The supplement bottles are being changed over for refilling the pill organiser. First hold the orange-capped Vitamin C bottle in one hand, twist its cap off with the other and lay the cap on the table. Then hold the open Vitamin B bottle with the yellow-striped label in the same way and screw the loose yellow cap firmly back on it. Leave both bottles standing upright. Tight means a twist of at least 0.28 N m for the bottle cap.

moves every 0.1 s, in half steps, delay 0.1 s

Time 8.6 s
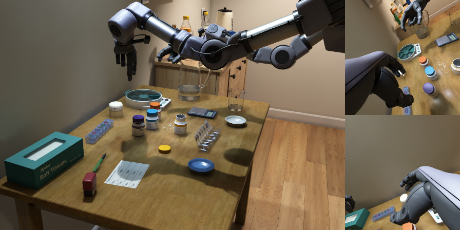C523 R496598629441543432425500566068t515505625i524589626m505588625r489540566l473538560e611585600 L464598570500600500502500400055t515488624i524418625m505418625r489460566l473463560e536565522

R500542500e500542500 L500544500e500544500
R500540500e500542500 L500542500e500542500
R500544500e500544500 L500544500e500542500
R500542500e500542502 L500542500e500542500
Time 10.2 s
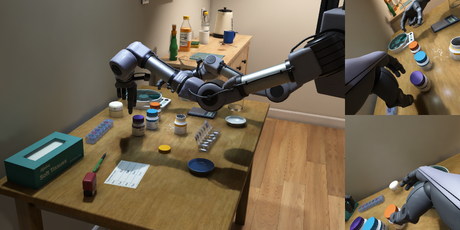C523 R496628629441542432425500566068t515505625i524589626m505588625r489540566l473538560e611617600 L464628570500600500502500400055t515488624i524418625m505418625r489460566l473463560e536597522

hold
hold
hold
R487532484 L517502537
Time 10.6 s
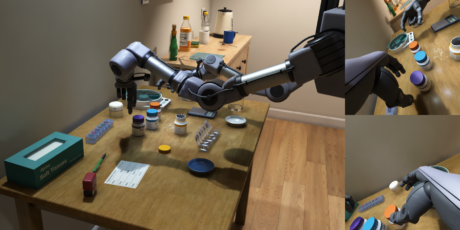C523 R496628629441543432425500566068t515505625i524589626m505588625r489540566l473538560e611617600 L464628570500600500502500400055t515488624i524418625m505418625r489460566l473463560e536597522

R475562469 L537502577
R470578459 L548502598
R470576461 L548500596
R466570457 L546498594
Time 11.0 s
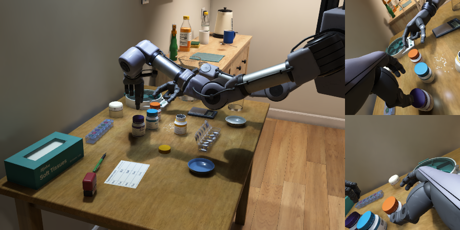C523 R491642621441542431424500565068t515505625i524589626m505588625r489540566l473538560e609615599 L472629587500600500502500400055t515488624i524418625m505418625r489460566l473463560e541598533

R464562457500500502500 L544500594
R471546463500500500500 L546500596
R479530477 L544500590
R489516486 L528500559
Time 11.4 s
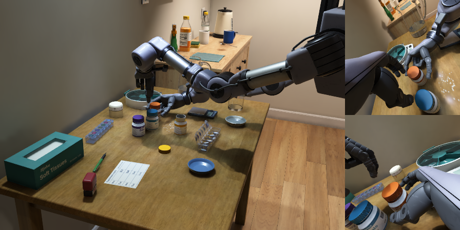C523 R485652614441542431424500565068t515505625i524589626m505588625r489540566l473538560e604608600 L482629609500600500502500400055t515488624i524418625m505418625r489460566l473463560e548596545

L509500520
hold
hold
hold
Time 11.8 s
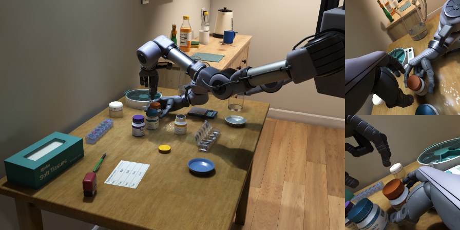C523 R484653613441542431424500565068t515505625i524589626m505588625r489540566l473538560e603608601 L483629609500600500502500400055t515488624i524418625m505418625r489460566l473463560e549595547

hold
Rt500503500i500498500m500496500 L502506504
Rt500505500i500497500m500495500 L504514508
Ri500496500m500495500 L506522512
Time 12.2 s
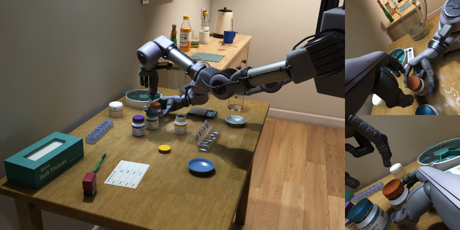C523 R484653614441542431424500565062t515508625i524587626m505585625r489540566l473538560e603608601 L483630610500600500502500400055t515488624i524418625m505418625r489460566l473463560e549595547

Rt500504500i500496500m500495500 L506524512
Rt500504500i500496500m500495500 L506526512
Rt500504500i500496500m500495500 L506528512
Rt500504500i500496500m500495500 L504528510
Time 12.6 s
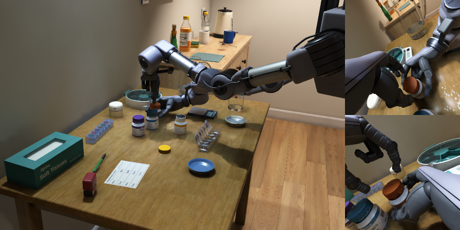C523 R484653614441542431424500566054t515512625i524582626m505579625r489540566l473538560e603608601 L484635613500600500502500400055t515488624i524418625m505418625r489460566l473463560e550596548

Rt500504500i500496500m500495500 L502526506
Rt500504500i500495500m500495500 L502520502
Rt500499500i500495500m500500499 L502518502
Ri499494500m500501500 L500514502
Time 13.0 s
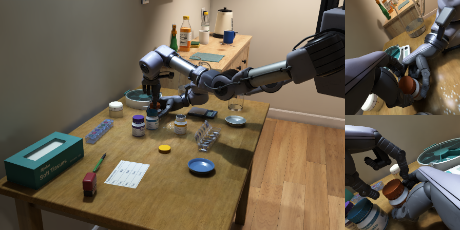C523 R484653614441542431424500565048t515513625i523576626m505577625r489540566l473538560e603608601 L485640614500600500502500400055t515488624i524418625m505418625r489460566l473463560e551597548

Ri499494500 L500510500
Ri499494500
Rt500508499i500496499m500496499 L500502500
Rt501525496i499490497m500489497r500500497l500500498
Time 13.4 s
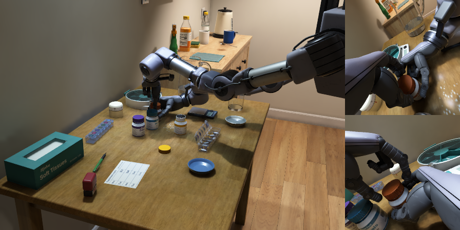C523 R484653614441542431424500565047t515512625i523572626m505577625r489540566l473538560e603608601 L485641614500600500502500400055t515488624i524418625m505418625r489460566l473463560e551597548

Rt503538490i499484495m500483495
Rt504540488i498480494m500483494r500500497l500500497 L500500500t500498500i500502500m500502500
Rt504540487i498478494m500481494r500500497 L502500500500498500500t500495500i500505500m500505500
Rm500480494r500500497l500500498 L502500498500496500500m500505500
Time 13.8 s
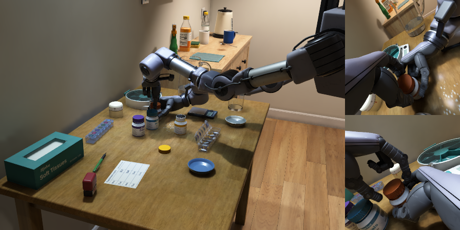C523 R484653614441542431424500565042t515517624i523572625m505575625r489540562l473538557e603608601 L485641614500600500503500400049t515485624i523421625m505421625r489460566l473463560e551597548

Rr500500497l500500498 L502500498500496500500t500495500i500505500m500505500
Rr500500497l500500498 L502500500500496500500t500496500i500505500m500505500
L502500500500494500500t500496500i500505500m500505500
Rr500501497l500501498 Lt500496500i500505500m500505500
